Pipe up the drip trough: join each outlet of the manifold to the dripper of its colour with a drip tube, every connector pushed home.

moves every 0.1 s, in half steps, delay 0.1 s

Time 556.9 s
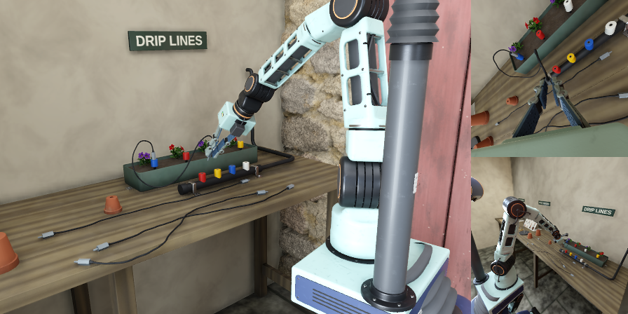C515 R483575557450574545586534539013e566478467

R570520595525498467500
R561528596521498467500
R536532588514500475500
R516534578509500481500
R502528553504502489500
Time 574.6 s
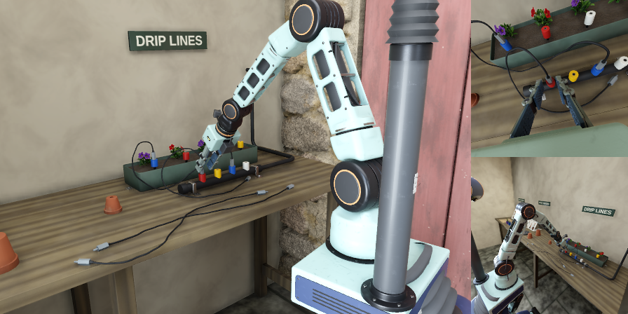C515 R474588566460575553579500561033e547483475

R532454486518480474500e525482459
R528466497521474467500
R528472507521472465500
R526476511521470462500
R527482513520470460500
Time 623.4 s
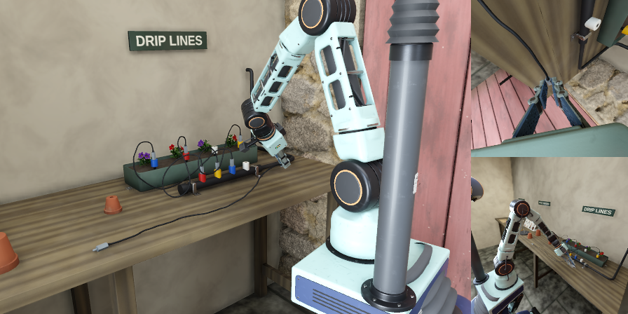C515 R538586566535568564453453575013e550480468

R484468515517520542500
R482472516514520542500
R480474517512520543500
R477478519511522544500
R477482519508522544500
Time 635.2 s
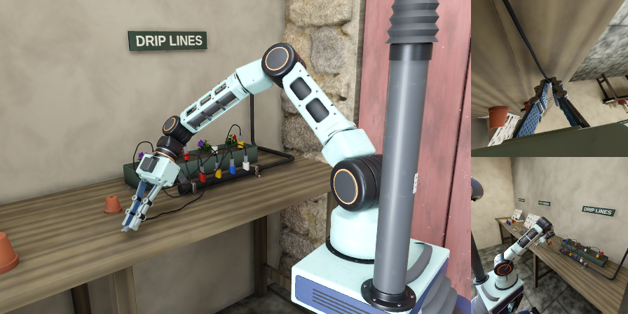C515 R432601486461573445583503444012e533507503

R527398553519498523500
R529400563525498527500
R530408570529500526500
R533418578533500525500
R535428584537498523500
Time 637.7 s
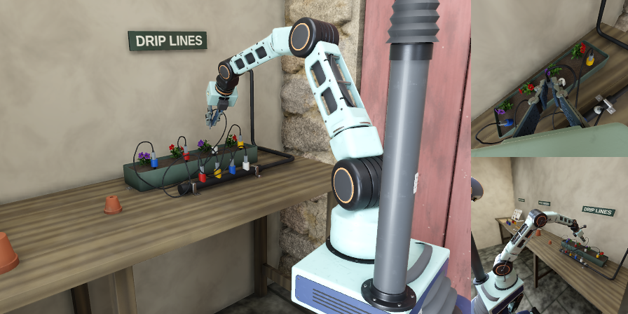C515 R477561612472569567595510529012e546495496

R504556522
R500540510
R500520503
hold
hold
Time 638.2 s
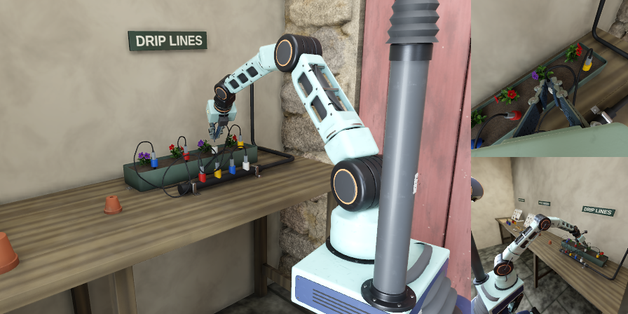C515 R479574620479568570596501529012e539501500

hold
R500502500
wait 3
R500504500503500498500
R500510503506500498500
R498512504
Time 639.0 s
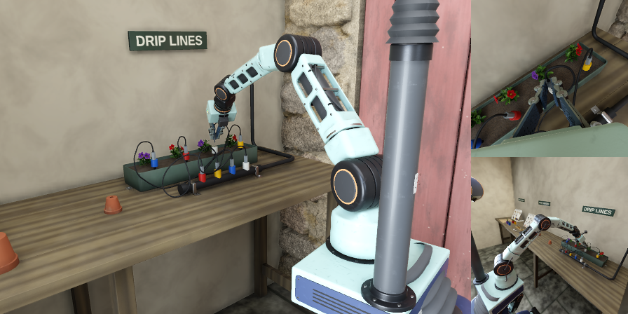C515 R479574620479568571596500529012e539501500

R500512503503500500500
R500510500503500500500
R499512498
R500514500
R501516502
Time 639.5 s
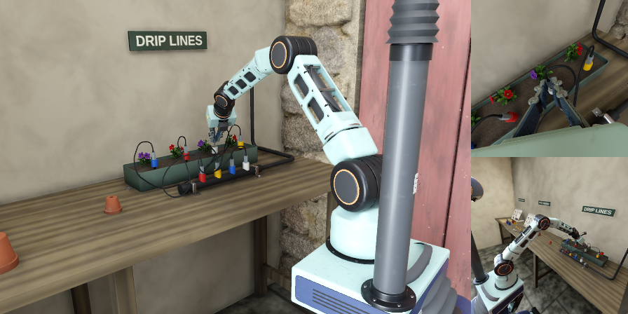C515 R478577620479565573596499528012e536502499

R500518500
R500522497499500498500
R500528497
R502532496496500498500
R502538496493500498500
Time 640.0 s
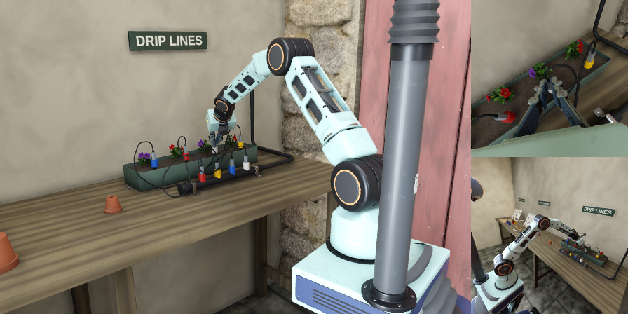C515 R478580620479564574596499529012e534503499

R504544495
R504546495492502496500
R502544493
R502544496
R502544499
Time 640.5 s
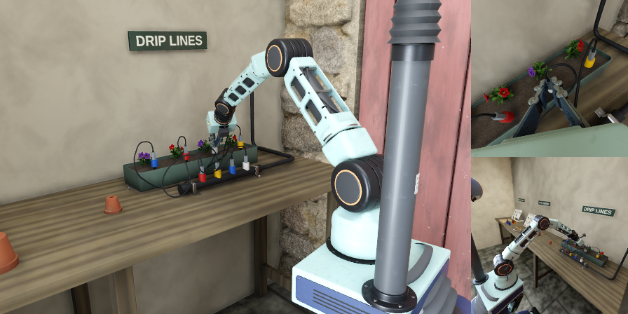C515 R478581620478564574596499529012e533503499

hold
R501542502
R501534502
R500524500493500498500
R502512499
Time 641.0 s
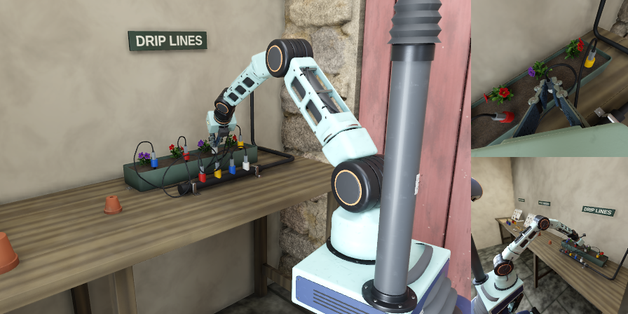C515 R478581620479564574596499529012e534503500

R502504499496500498500
R502500499
R502496499
hold
hold
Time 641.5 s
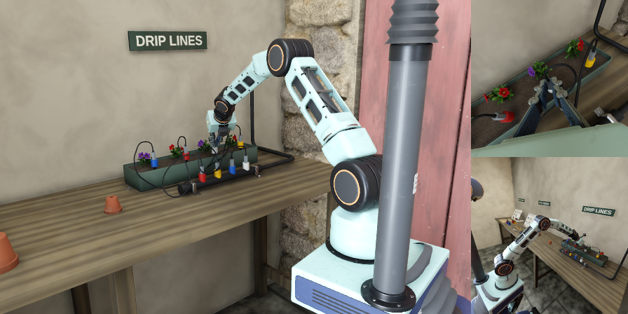C515 R478581620479566573596499529012e535503500

R502496499500502500520
hold
hold
hold
hold
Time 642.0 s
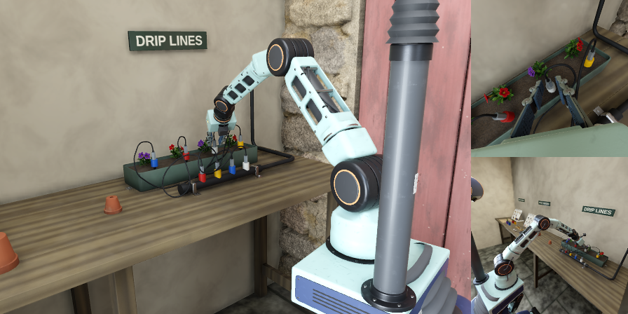C515 R479581620480566573596499528032e535503500

hold
R500496497
R502490489
R507478475
R511466462
R511452452500500500538
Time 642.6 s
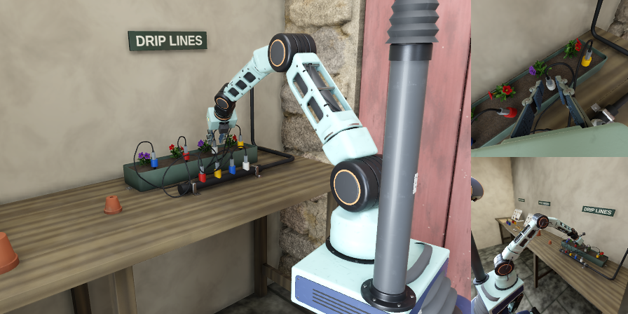C515 R480577616480565573596499528032e535500497

R512444446
R516432441
R518420440
R514420445
R513430453499500498500
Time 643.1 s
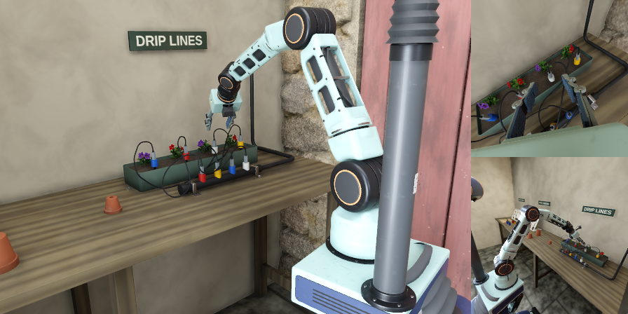C515 R484559601479565573596499528069e543487482

R509448466
R506464478
R502482489
R500496497
hold
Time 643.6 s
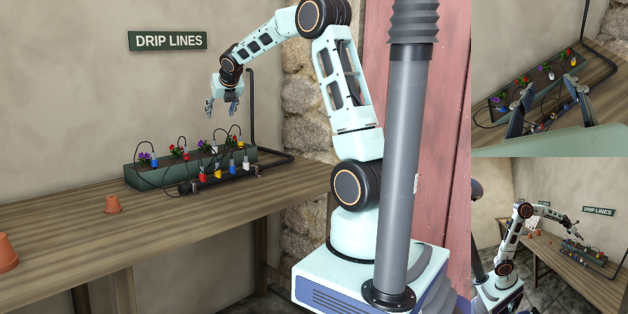C515 R486548594480566573596499528070e549482473

hold
R500500500
hold
hold
hold
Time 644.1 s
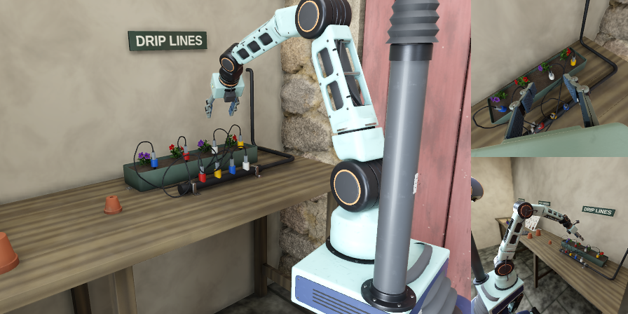C515 R486548594480566573596499528070e549482473

hold
hold
hold
hold
hold
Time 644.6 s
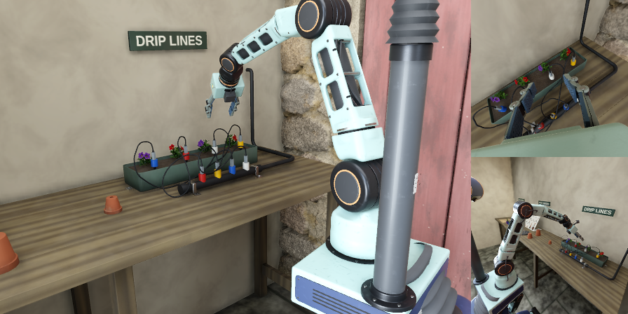C515 R486548594480566573596499528070e549482473

done
